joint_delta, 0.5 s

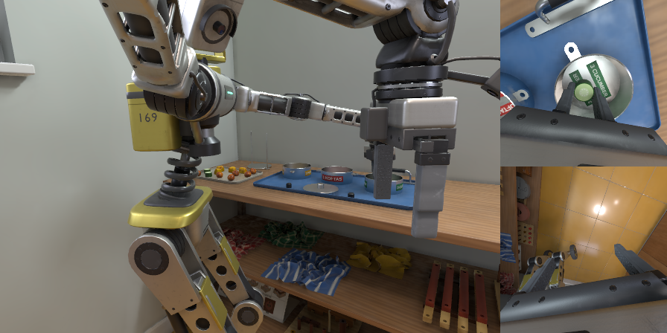R joints -16 117 8 107 112 -74 19, 376 -413 212, 0 0 -100, 0 -100 0, 110. L joints 79 33 -93 39 -92 73 31, 609 362 49, 9 4 -99, 40 -92 0, 33. Torso joints 412. Base. Camera 239 -756 332, -10 97 -20, 99 10 -4

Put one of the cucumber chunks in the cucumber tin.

L473478502457503474480499 B500500500
